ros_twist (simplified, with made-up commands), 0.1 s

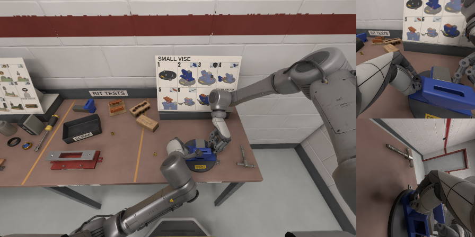R 470 -164 43, -33 46 -82, -84 -54 4, 8, tips 16 34 133, 16 69 135, 7 47 74, -11 44 65. L 463 -41 45, 28 -45 -85, -86 -52 -1, 8, tips 16 -34 134, 17 -69 135, 7 -47 74, -11 -43 66. Base. Camera 133 -2 660, 64 0 -76, -1 -100 0

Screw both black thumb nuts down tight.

right_twist: {linear: {x: -0.003, y: 0.003, z: -0.001}, angular: {x: -0.04, y: -0.04, z: -0.64}}
right_gripper: {position: 0.000}
right_thumb: {thumb_x: 0.000, thumb_y: 0.000, thumb_z: 0.000}
right_index: {index_x: 0.000, index_y: 0.000, index_z: 0.000}
right_middle: {middle_x: 0.000, middle_y: 0.000, middle_z: -0.010}
right_ring: {ring_x: 0.000, ring_y: 0.001, ring_z: -0.010}
left_twist: {linear: {x: 0.001, y: 0.003, z: -0.004}, angular: {x: 0.01, y: 0.01, z: -0.64}}
left_gripper: {position: 0.000}
left_thumb: {thumb_x: 0.000, thumb_y: 0.000, thumb_z: 0.000}
left_index: {index_x: 0.000, index_y: 0.000, index_z: 0.000}
left_middle: {middle_x: 0.000, middle_y: 0.000, middle_z: 0.000}
left_ring: {ring_x: 0.000, ring_y: -0.005, ring_z: -0.010}
cmd_vel: {linear: {x: 0.000, y: 0.000}, angular: {z: 0.00}}
